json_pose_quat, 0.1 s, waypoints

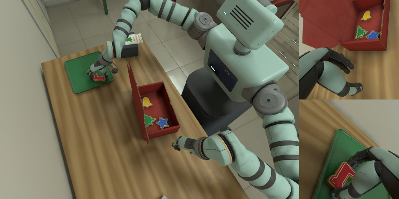R 645 -295 19, 0 0 -100, 93 -36 0, 57, tips 13 3 105, 18 73 106, 4 73 105. L 471 227 129, -10 13 -99, -62 76 17, 32, tips 13 -16 104, 18 -62 106, 4 -61 106. Base. Camera 680 285 759, -25 -41 -87, -89 44 5
{"right": {"position": [0.645, -0.295, 0.019], "rotation": [0.000, 0.823, 0.568, 0.001], "gripper": 0.057, "thumb": [0.013, 0.003, 0.105], "index": [0.018, 0.073, 0.106], "middle": [0.004, 0.073, 0.105]}, "left": {"position": [0.471, 0.227, 0.129], "rotation": [0.027, 0.334, -0.939, -0.079], "gripper": 0.032, "thumb": [0.013, -0.016, 0.104], "index": [0.018, -0.062, 0.106], "middle": [0.004, -0.061, 0.106]}, "base": [0.000, 0.000, 0.000]}

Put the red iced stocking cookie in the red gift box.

{"right": {"position": [0.636, -0.291, 0.069], "rotation": [0.002, 0.821, 0.571, 0.000], "gripper": 0.043, "thumb": [0.013, 0.014, 0.105], "index": [0.018, 0.065, 0.105], "middle": [0.004, 0.068, 0.105]}, "left": {"position": [0.470, 0.227, 0.129], "rotation": [0.025, 0.330, -0.940, -0.078], "gripper": 0.033, "thumb": [0.012, -0.017, 0.104], "middle": [0.004, -0.061, 0.105]}}
